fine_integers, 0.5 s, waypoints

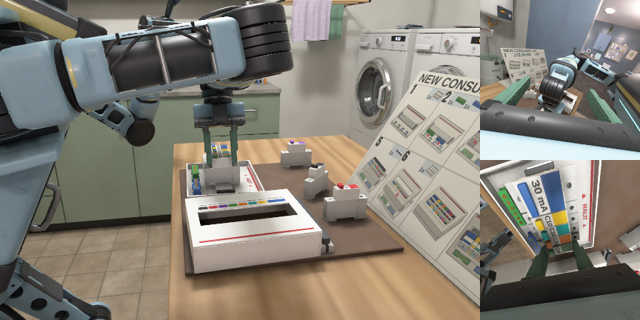R 418 -34 80, -6 -32 -94, 97 -23 1, 44. L 401 131 343, 25 -97 -7, -96 -25 7, 110. Base. Camera 182 -755 344, 34 88 -33, 93 -36 -1
41838,-3424,7990,22753,17987,-3690,4423,40109,13081,34259,14772,-10630,13043,11000,0,0,0

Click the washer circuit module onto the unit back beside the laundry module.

42088,-3242,6812,22724,18188,-3888,3523,40167,13117,34226,14771,-10624,13038,11000,-9,27,1
